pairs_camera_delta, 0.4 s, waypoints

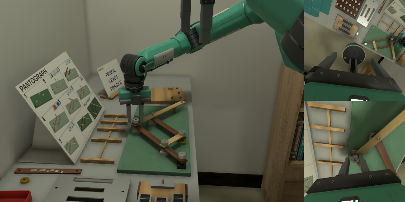R -62 66 1131, 0 91 41, 98 -8 19, 31. L 91 -150 654, 1 92 40, -21 -39 90, 110. Base. Camera 1361, 0 -92 -40

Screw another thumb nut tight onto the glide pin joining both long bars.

R: position x=+0 y=+0 z=+1 rotation rx=-0.2 ry=-41.4 rz=-18.5 | L: position x=+0 y=+0 z=+0 rotation rx=+0.0 ry=+0.0 rz=+0.1 | base forward=+0 left=+0 turn_left=+0.0
